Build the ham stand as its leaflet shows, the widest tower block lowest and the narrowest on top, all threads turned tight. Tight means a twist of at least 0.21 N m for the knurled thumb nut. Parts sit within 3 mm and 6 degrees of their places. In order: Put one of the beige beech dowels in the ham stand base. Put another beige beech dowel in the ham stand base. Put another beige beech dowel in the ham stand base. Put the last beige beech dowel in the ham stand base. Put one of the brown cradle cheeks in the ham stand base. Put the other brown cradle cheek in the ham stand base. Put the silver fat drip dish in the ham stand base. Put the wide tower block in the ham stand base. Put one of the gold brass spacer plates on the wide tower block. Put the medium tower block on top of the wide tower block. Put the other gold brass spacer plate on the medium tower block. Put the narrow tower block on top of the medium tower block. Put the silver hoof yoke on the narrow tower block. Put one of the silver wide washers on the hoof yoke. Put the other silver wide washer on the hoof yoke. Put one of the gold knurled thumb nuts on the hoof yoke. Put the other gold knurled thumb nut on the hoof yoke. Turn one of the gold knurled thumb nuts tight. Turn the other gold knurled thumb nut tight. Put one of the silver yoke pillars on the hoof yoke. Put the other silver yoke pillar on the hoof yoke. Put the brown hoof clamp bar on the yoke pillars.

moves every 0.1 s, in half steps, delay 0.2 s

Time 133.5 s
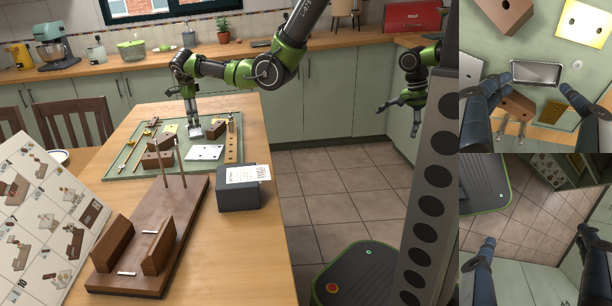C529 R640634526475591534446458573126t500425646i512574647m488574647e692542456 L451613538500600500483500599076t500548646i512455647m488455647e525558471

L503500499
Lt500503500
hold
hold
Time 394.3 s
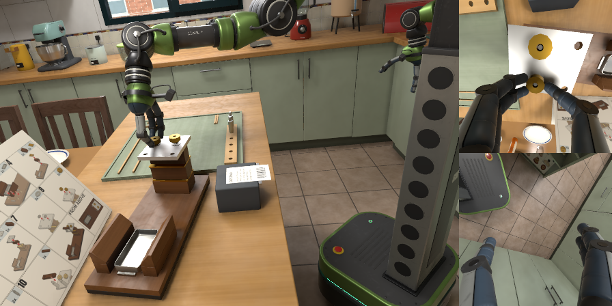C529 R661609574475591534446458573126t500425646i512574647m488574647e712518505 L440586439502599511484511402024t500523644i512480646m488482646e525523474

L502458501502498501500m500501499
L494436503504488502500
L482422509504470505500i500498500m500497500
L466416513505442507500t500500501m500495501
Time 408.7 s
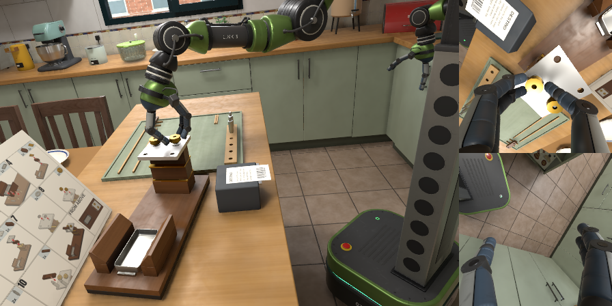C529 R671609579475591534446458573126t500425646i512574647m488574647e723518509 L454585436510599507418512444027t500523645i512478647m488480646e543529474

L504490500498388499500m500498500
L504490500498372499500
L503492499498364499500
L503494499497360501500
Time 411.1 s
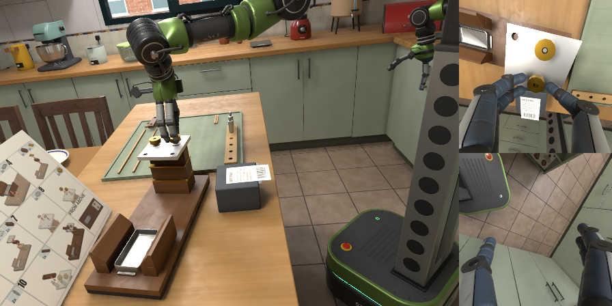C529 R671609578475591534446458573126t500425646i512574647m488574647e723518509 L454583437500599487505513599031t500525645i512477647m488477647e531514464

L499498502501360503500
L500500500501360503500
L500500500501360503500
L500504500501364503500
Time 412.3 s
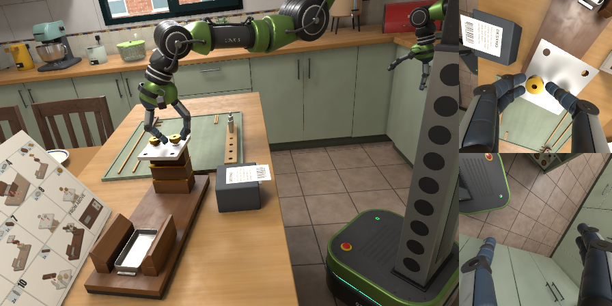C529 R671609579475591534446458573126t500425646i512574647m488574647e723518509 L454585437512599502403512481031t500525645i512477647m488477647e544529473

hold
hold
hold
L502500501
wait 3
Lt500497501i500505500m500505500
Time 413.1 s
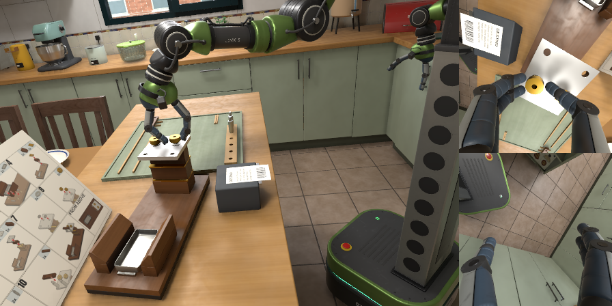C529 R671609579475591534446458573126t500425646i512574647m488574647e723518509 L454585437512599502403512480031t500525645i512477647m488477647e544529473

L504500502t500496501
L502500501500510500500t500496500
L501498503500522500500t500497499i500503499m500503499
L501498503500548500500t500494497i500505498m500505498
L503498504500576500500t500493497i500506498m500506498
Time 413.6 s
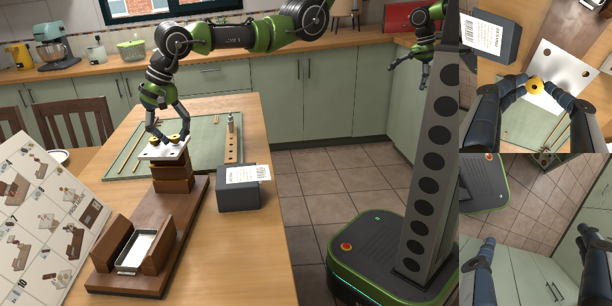C529 R671609579475591534446458573126t500425646i512574647m488574647e723518509 L454585437512599502403512480024t500522646i512480647m488480647e544529473

L503498504500602500500t500492497i500507498m500506498
L502496505500622500500t500489496i500508497m500508497
L503496504502634501500t500488496i500509497m500509497
L504496505502640501500t500488496i500510497m500510497
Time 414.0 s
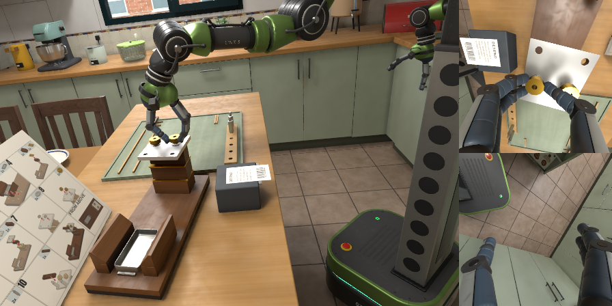C529 R671609579475591534446458573126t500425646i512574647m488574647e723518509 L454585437512599498402513512021t500520645i512482646m488482646e543528471

L504496505502642501500t500487496
L504496505502642501500
L504496505502642501500t500488496
L504496502502642501500
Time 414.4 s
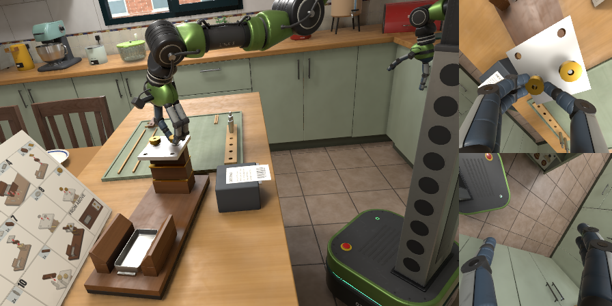C529 R671609578475591534446458573126t500425646i512574647m488574647e723518509 L454585437509599490433513573020t500520644i512483646m488483646e539523467

L504496502503642499500t500490497i500509497m500508498
L504496502503640499500t500491497i500508497
L504496502503640499500m500507497
L504496502501640498500i500507498m500507498
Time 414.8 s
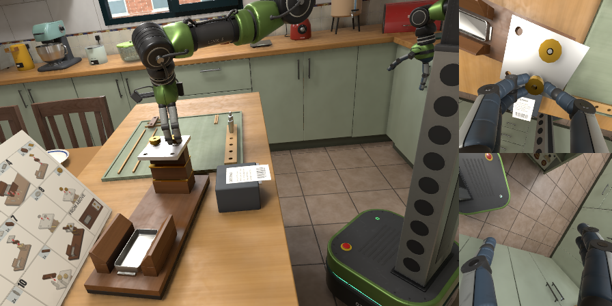C529 R671609579475591534446458573126t500425646i512574647m488574647e723518509 L454585437501599487491513599020t500519645i512483646m488483646e532515464

L504496502501642498500t500492498i500506498m500506498
L504496500500642500500
L504496500500642500500
L504498500498642499500
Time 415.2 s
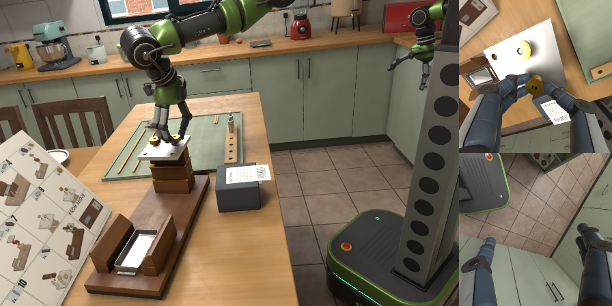C529 R671609578475591534446458573126t500425646i512574647m488574647e723518509 L455585437491599491567513574020t500520645i512483646m488482646e524505463

L503498499498642499500
L503498499496644498500
L502496501496644498500
L500498500496644500500t500493498i500505498m500505498
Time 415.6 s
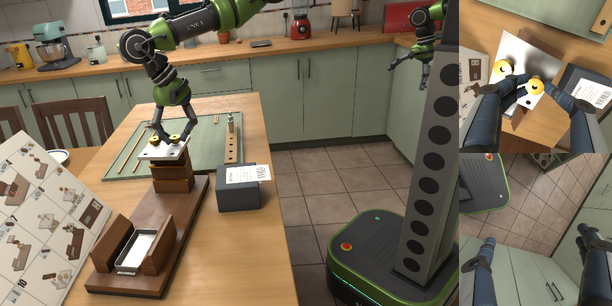C529 R671609578475591534446458573126t500425646i512574647m488574647e723518509 L455585437487599500599513510020t500520645i512483646m488482646e522504466

L500498500497642501500
L500498500497642501500
L500496500497644501500
L500498500497644501500
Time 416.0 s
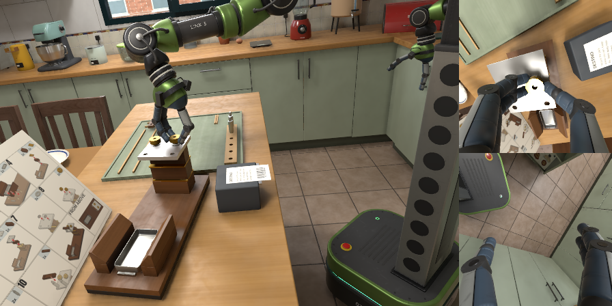C529 R671609578475591534446458573126t500425646i512574647m488574647e723518509 L455585437490599508579513440020t500520645i512483646m488482646e527512471

L499498502496644503500t500492497i500506498m500506498
L499498502496644503500
L499498502498642504500
L499496502498640504500t500489497m500506498
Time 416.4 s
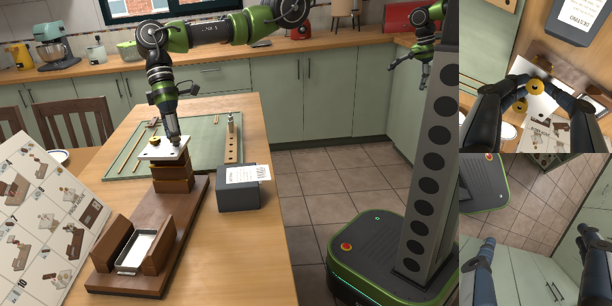C529 R671609578475591534446458573126t500425646i512574647m488574647e723518509 L454585436499599513518513403021t500520645i512483646m488482646e534521474

L499496502498632504500t500488496i500507498m500507498
L499498502498620504500
L499496502498594504500
L499496502500568504500
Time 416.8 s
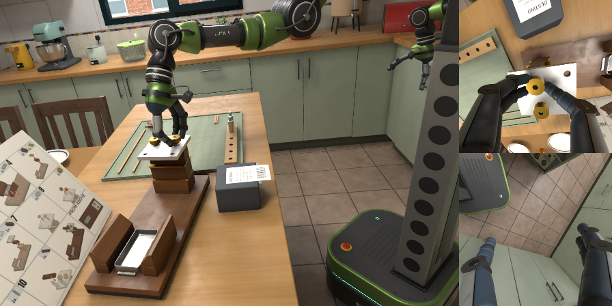C529 R671609578475591534446458573126t500425646i512574647m488574647e723518509 L454585437508599511448514415020t500521645i512484646m488483646e540527475

L499496502500540504500
hold
Lt500490497i500506498m500506498
hold
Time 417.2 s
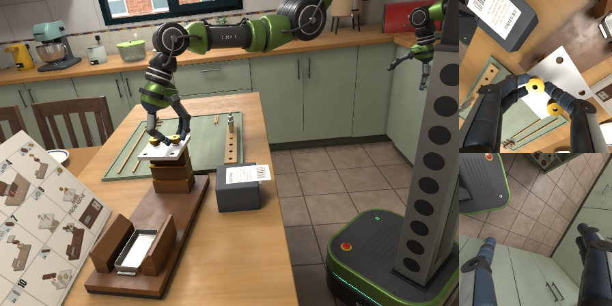C529 R671609579475591534446458573126t500425646i512574647m488574647e723518509 L454585437511599507418513444020t500520645i512483646m488483646e543528474

hold
Lt500491498
hold
Lt500492498m500506498
Lt500493498i500506498
Lt500494498i500505498m500505498
Lm500504498
Lt500495498i500504498
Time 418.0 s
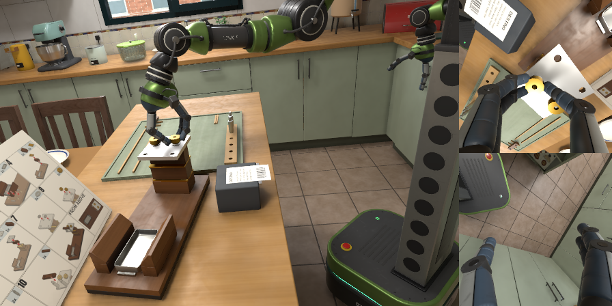C529 R671609578475591534446458573126t500425646i512574647m488574647e723518509 L454585437510599506416512447021t500520645i512482646m488482646e544529474

hold
L501496503t500494498i500506498m500506498
Lt500491497i500508498m500508498
Lt500490496i500509497m500509497
Lt500495499i500505499m500504499
Lt500501500i500499500m500499500
Lt500502500i500498500m500498500
Lt500503500i500497500m500497500
L502496501500494500500
L502496501500484500500m500498500
L503494499500464500500
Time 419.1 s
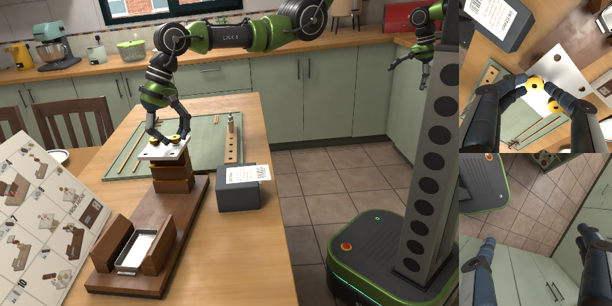C529 R671609578475591534446458573126t500425646i512574647m488574647e723518509 L454585437510599506416512447025t500522645i512480647m488480646e543529474

L503492499500438500500
L505490498500410500500
L505488498500388500500
L505490498500372500500t500501500i500499500m500499500
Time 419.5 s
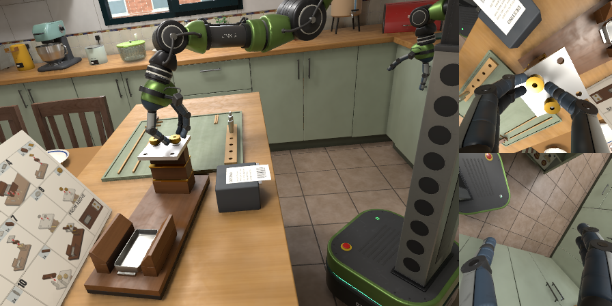C529 R671609579475591534446458573126t500425646i512574647m488574647e723518509 L454585437509599509428512432027t500523645i512479647m488478646e543528475

L503492499498364499500
L504496500498360499500
L504496500498358499500
L504496500498358499500
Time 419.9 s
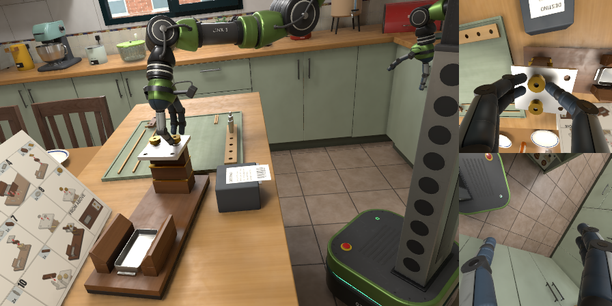C529 R671609579475591534446458573126t500425646i512574647m488574647e723518509 L454584437502599513484513402029t500524645i512478647m488478646e539525475

L504496500498358499500
L506496501498358499500t500499500
L506496501499358497500
L506496501499358497500
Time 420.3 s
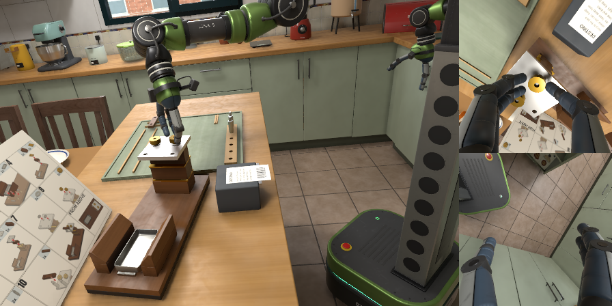C529 R671609578475591534446458573126t500425646i512574647m488574647e723518509 L454584437492599511555513417030t500525645i512478647m488477646e531518473

L505496503499360497500
L505496503501360498500
L504496505501360498500
L505496503501358498500
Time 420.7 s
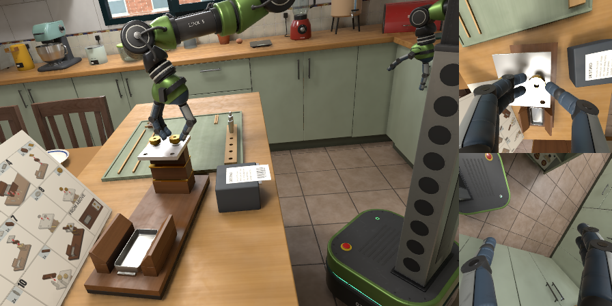C529 R671609578475591534446458573126t500425646i512574647m488574647e723518509 L454584437487599503596513476030t500524645i512478647m488477646e525509469

L504496505501358498500
L503496504501358498500
L503498504503358499500
L503498504502358501500i500499500
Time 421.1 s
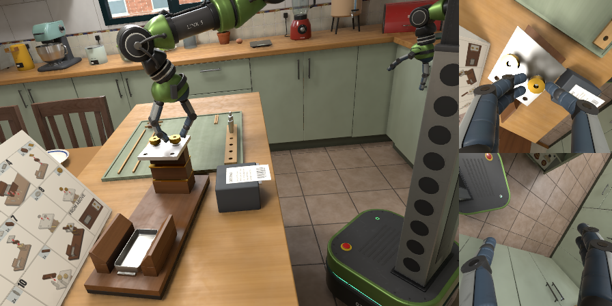C529 R671609578475591534446458573126t500425646i512574647m488574647e723518509 L454583437489599494587513547029t500524645i512478647m488477646e522504465

L503498504502358501500t500501500
L503498504502358501500
L501496503502358501500m500499500
L501498503502358501500
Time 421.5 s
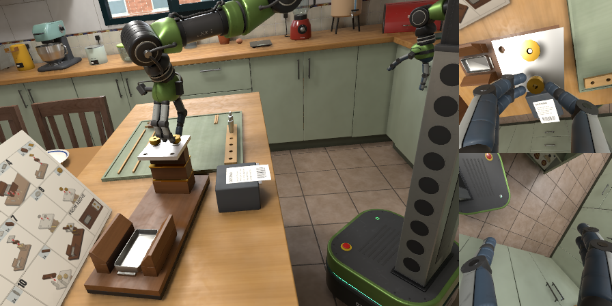C529 R671609578475591534446458573126t500425646i512574647m488574647e723518509 L454583437496599487532513594030t500524645i512477647m488477646e527509464

L501498503502358501500
L501498503504358502500
L499498502502358501500
L500498500501360503500
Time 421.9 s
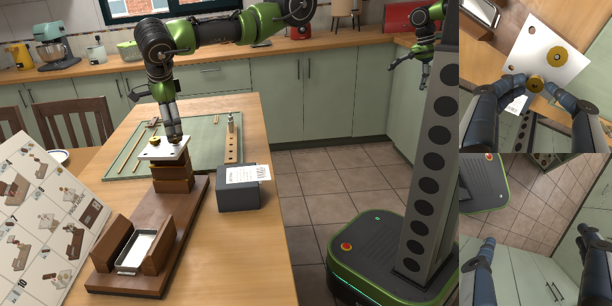C529 R671609578475591534446458573126t500425646i512574647m488574647e723518509 L454583437505599488460513591031t500525645i512477647m488476647e535518465

L500500500501360503500
L500504500501364503500
L499506502501374503500
L499506502499394502500
